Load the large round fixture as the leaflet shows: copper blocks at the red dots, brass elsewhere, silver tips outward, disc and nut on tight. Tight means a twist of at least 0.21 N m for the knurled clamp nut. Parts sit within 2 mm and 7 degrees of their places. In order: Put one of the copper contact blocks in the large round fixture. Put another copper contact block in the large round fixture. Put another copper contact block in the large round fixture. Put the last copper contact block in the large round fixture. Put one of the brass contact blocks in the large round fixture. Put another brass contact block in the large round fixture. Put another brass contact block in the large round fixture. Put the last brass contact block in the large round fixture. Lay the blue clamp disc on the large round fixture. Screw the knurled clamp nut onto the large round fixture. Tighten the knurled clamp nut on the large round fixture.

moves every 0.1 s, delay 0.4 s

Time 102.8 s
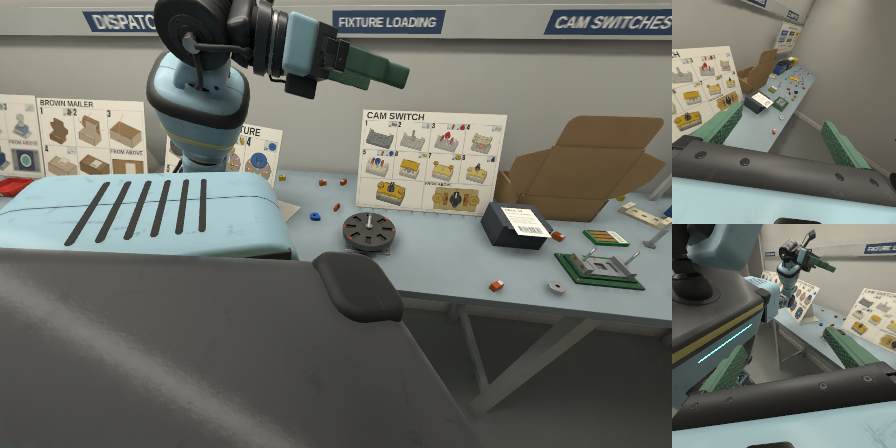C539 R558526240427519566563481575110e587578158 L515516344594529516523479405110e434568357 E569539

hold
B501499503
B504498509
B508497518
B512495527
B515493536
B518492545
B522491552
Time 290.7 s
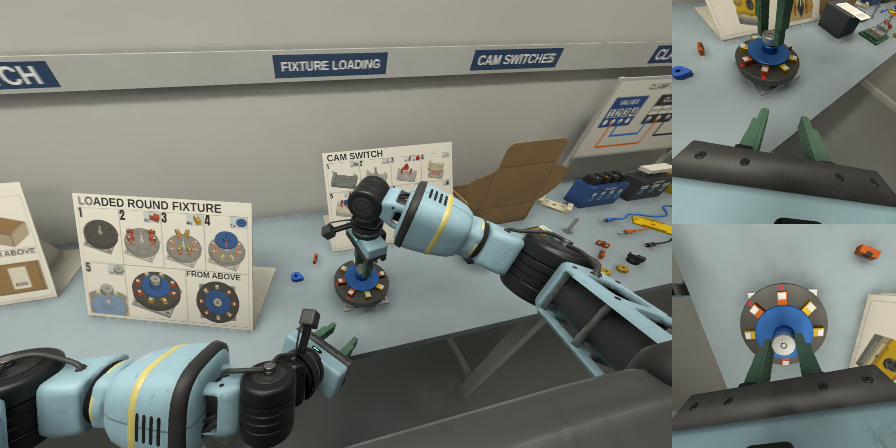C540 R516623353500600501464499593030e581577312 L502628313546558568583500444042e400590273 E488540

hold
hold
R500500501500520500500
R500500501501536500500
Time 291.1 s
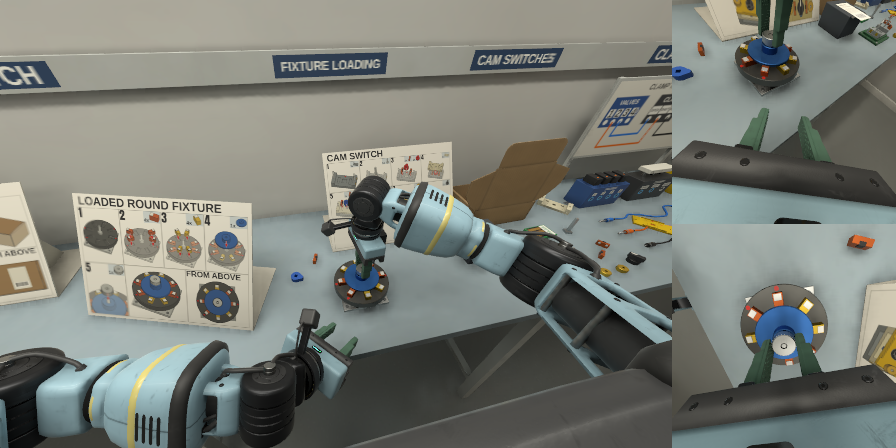C540 R516623353500600501476499597031e581578312 L502628313546558568583500444042e400590273 E488540

R500500501501526500500
R500500501500510500500
hold
hold
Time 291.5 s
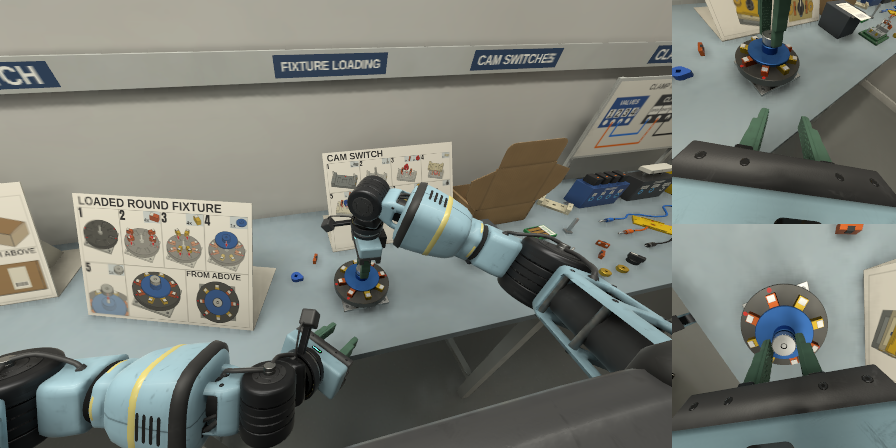C540 R516623353500600500498500600032e581579312 L502628313546558568583500444042e400590273 E488540

R500500501500480500510e502493502
R500500501500461500507
R500500501500454500500
R500501500500454500500
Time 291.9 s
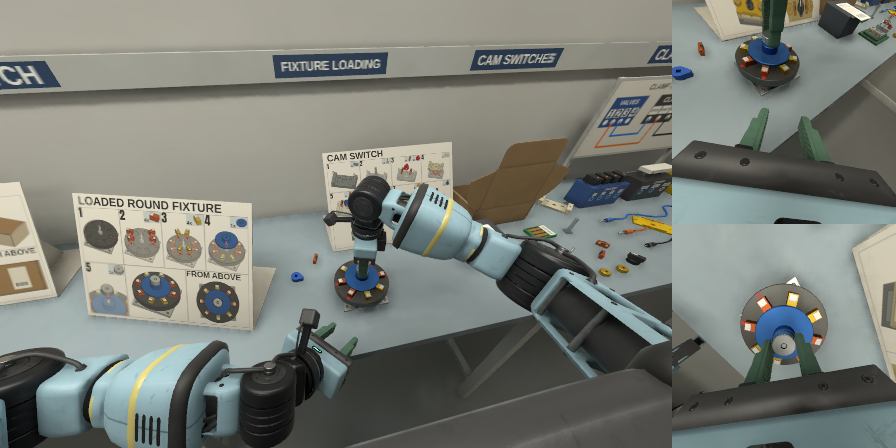C540 R516623353500600501514499599030e581580311 L502628313546558568583500444042e400590273 E488540

R500500500500454500500
R500500499499454500500e503492503
R500500500499455500500
R500499500500455500500
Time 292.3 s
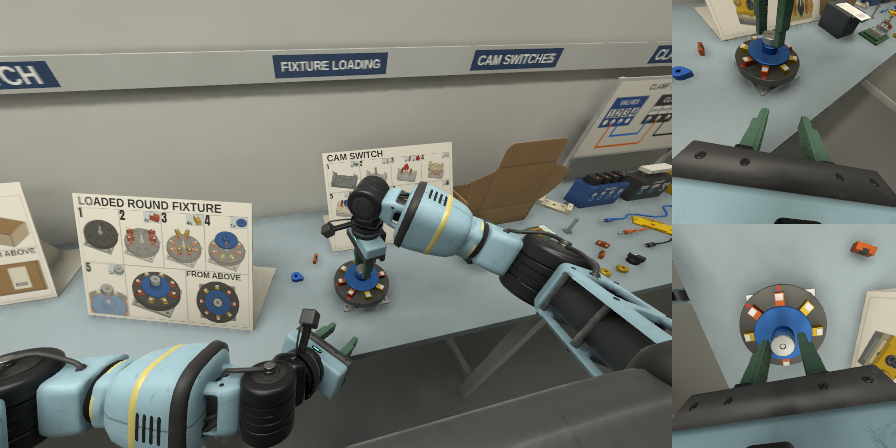C540 R516623353500600501460499591037e581578312 L502628313546558568583500444042e400590273 E488540

R500499500500455501500
R500500500500454501500
R500500500500454500500e501492502
R500499500500458500500
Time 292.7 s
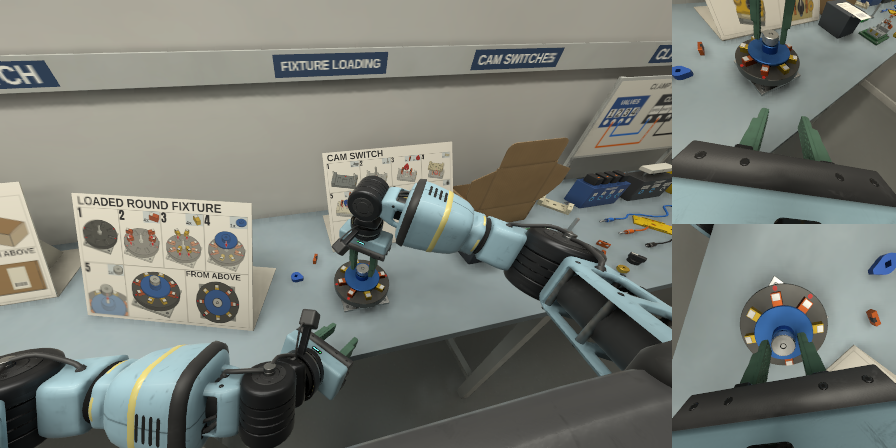C540 R516623353500600501410500544037e582575313 L502628312546558568583500444042e400590273 E488540

R500499500500475500500
R500501499499495500462
R500500500500521500500
R500500500500542499500
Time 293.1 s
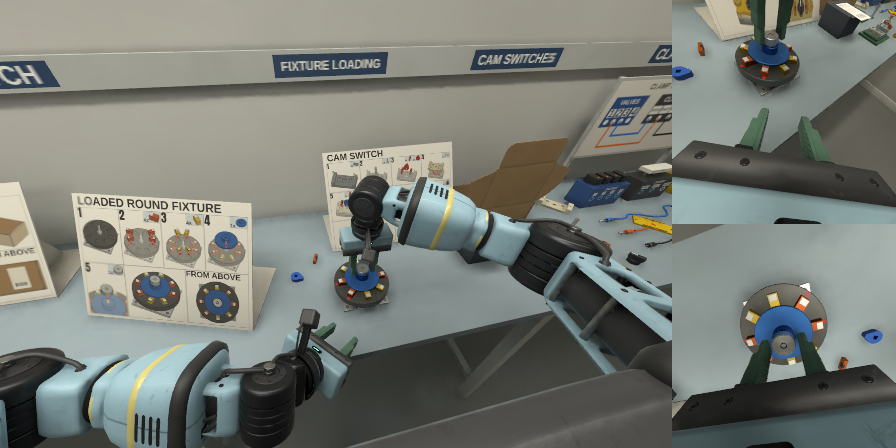C540 R516623353500600501403500476037e583572313 L502628312546558568583500444042e400590273 E488540

R500500500500550500500
R500500500500549500500e499504499
R500500500500537499500
R499500500500525499500
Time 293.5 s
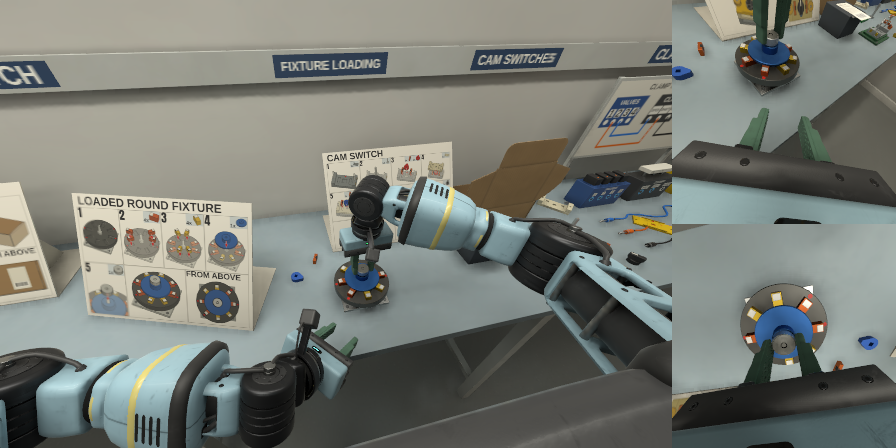C540 R516623353500600501401500485031e583572313 L502628312546558568583500444042e400590273 E488540

R499500500500519500500
R499500501501517500500
R500500501501517500500
R499500500500520500500
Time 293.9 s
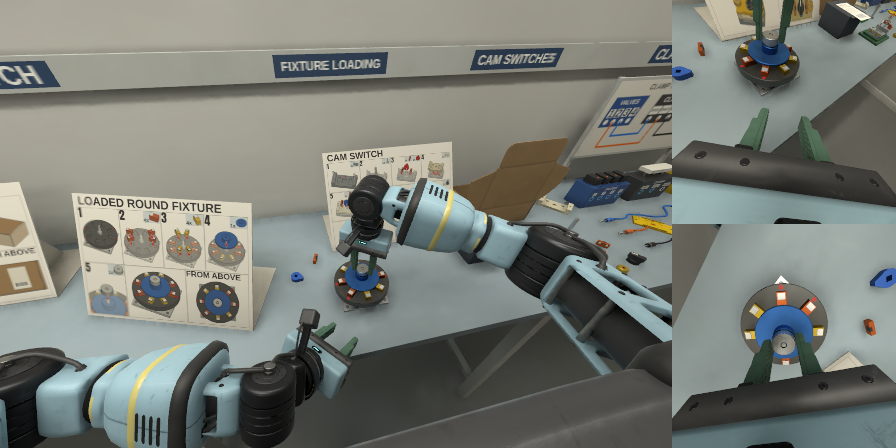C540 R516623353500600500411500545032e582574313 L502628312546558568583500444042e400590273 E488540

R499500500500532500500
R499500500500541500500e499504499
R499501501500529500500
R499500501500511500500
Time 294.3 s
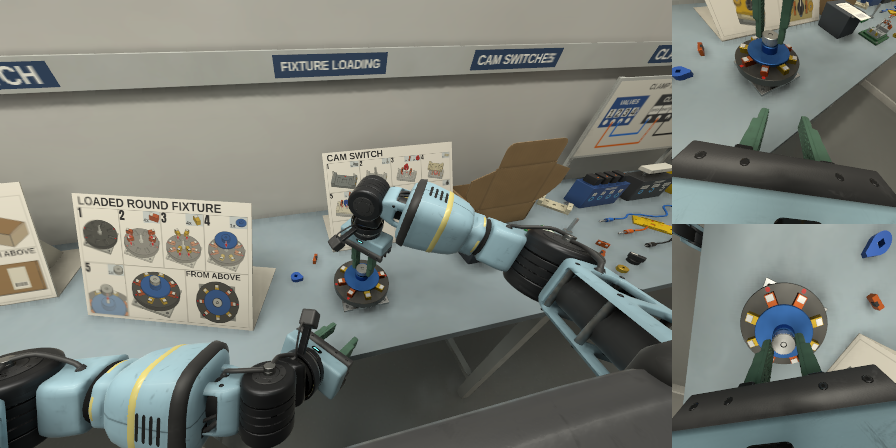C540 R517623353500600501427499568031e582575312 L502628312546558568583500444042e400590273 E488540

R499500501
hold
R499500501500501500500
R499500501500508500500
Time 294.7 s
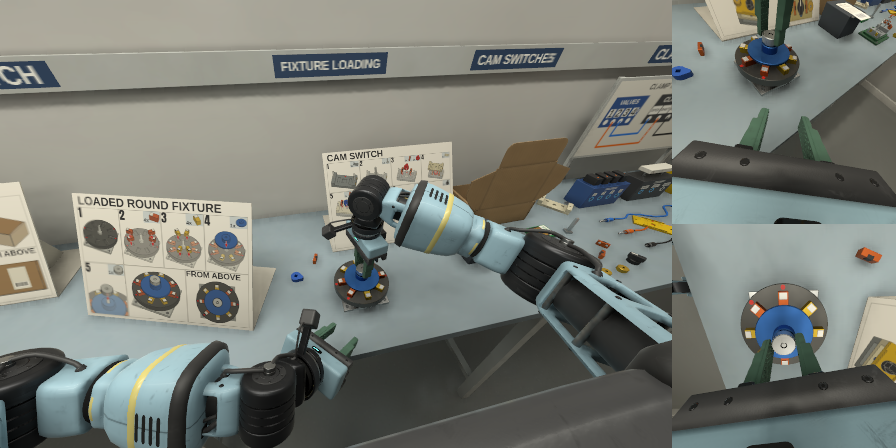C540 R516623353500600500462500593031e581577312 L502628312546558568583500444042e400590273 E488540

R500500501501514500500
R500500501501511500500
hold
hold
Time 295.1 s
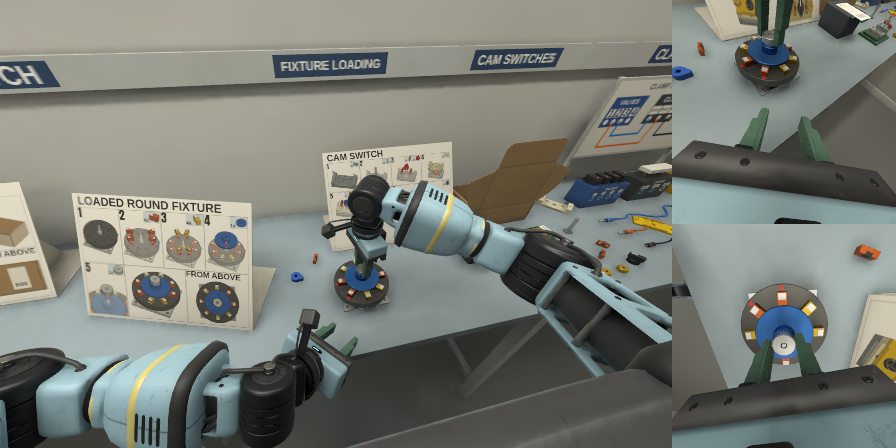C540 R516623353500600500466500594030e581577312 L502628312546558568583500444042e400590273 E488540

R500500501500501500513
hold
hold
hold
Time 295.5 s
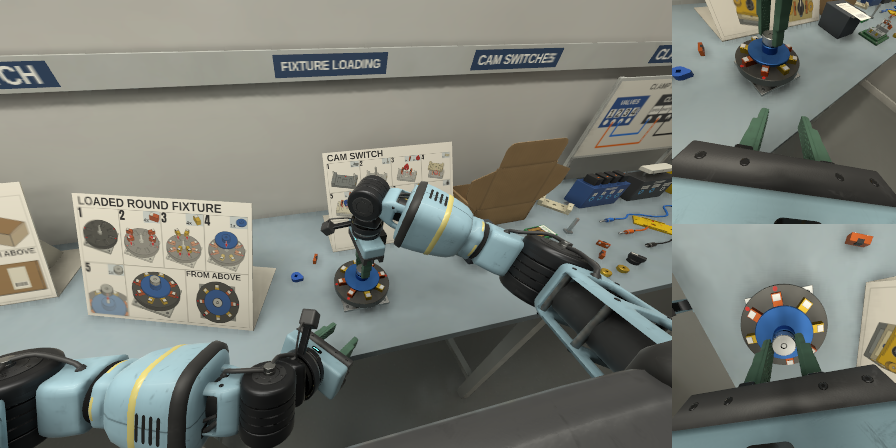C540 R516623353500600501477499597030e581578312 L502628312546558568583500444042e400590273 E488540

R500498500
R500488500
R500476500
R503466497502500501500
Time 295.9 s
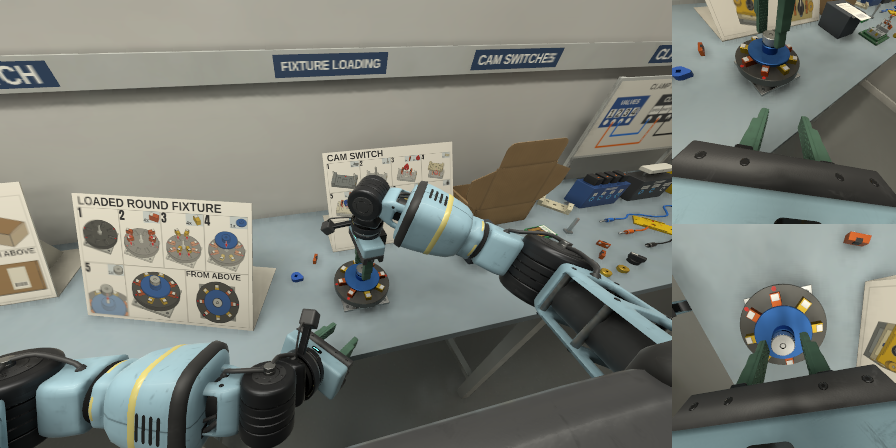C540 R516623353500600501478499598044e581578312 L502628312546558568583500444042e400590273 E488540

R506461494505500501500e513483502
R511462489508500502500
R515465484511500503500
R518470480513500503500
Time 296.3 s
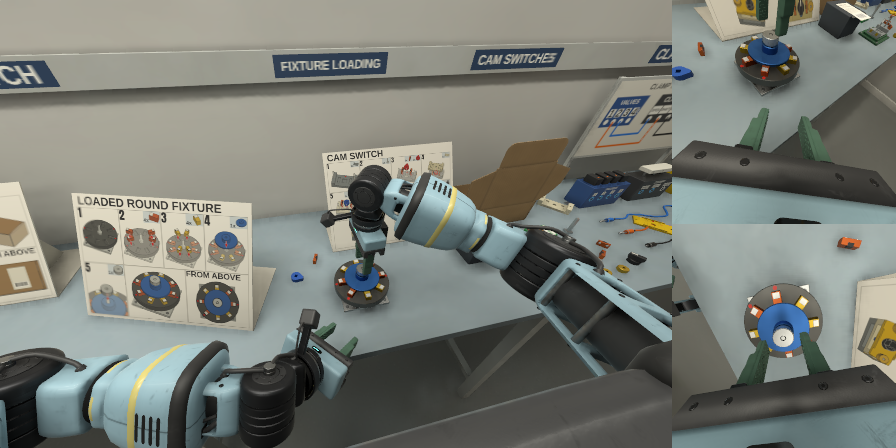C540 R516615353500600501478499597044e581576312 L502628312546558568583500444042e400590273 E488540

R520474478515500503500
R520480477515500503500
R519485478514500503500
R516490482512500503500
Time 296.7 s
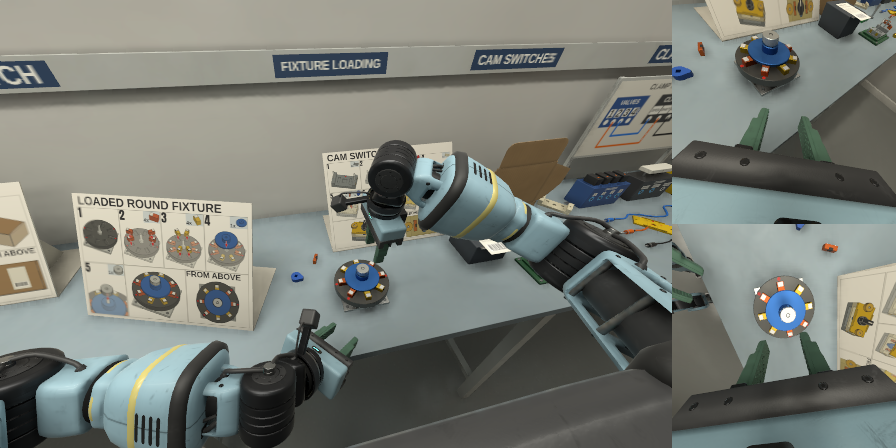C540 R522599347496599516478484596044e590570311 L502628312546558568583500444042e400590273 E488540

R512494487509500502500
R506498493504500501500
R501499498
R499500500500500500500
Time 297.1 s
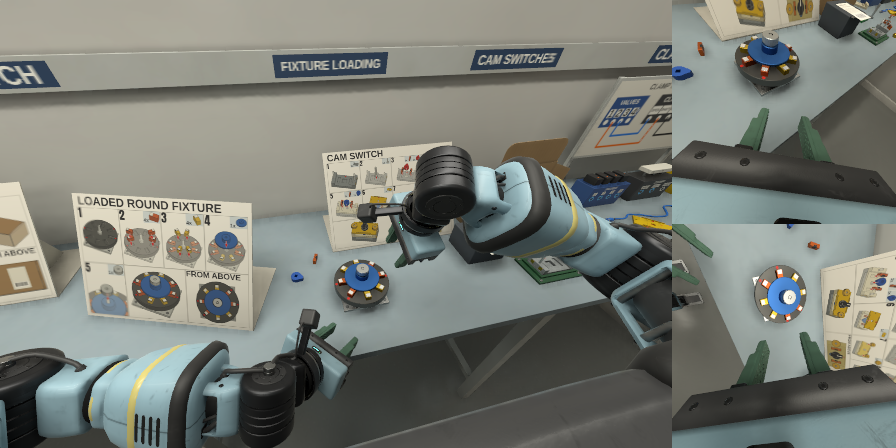C540 R530591337492592538479461590044e604568305 L502628312546558568583500444042e400590273 E488540

hold
hold
hold
hold
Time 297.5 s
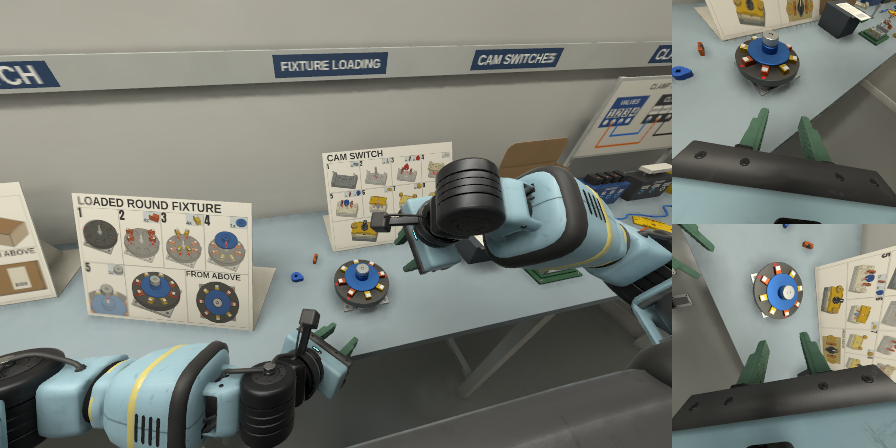C540 R532589334491590544480455587044e610567301 L502628312546558568583500444042e400590273 E488540

hold
hold
hold
hold
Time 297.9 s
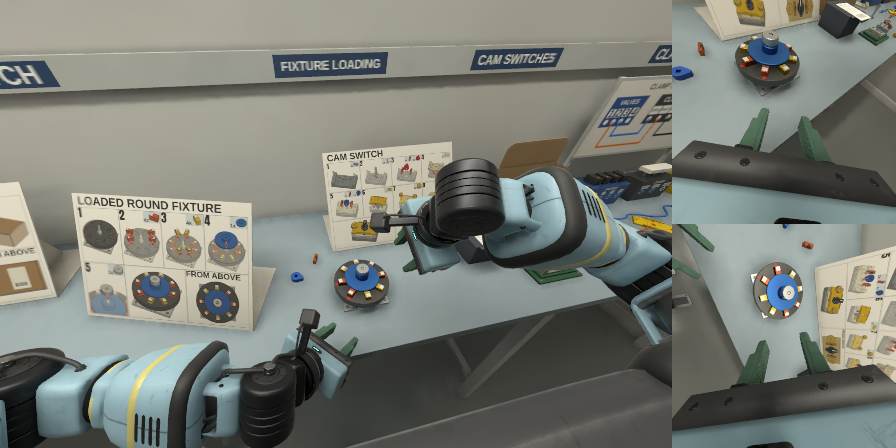C540 R532590334491589544480455587044e609568301 L502628312546558568583500444042e400590273 E488540

hold
hold
hold
hold
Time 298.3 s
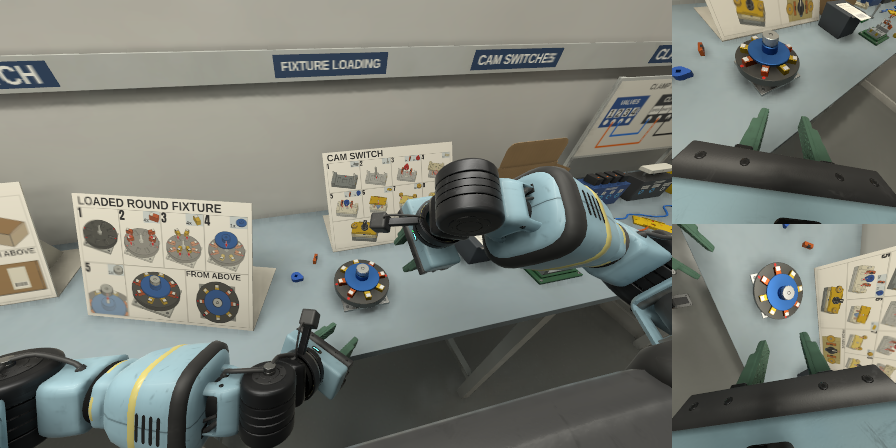C540 R532590334491589544480455587044e609568301 L502628312546558568583500444042e400590273 E488540

done
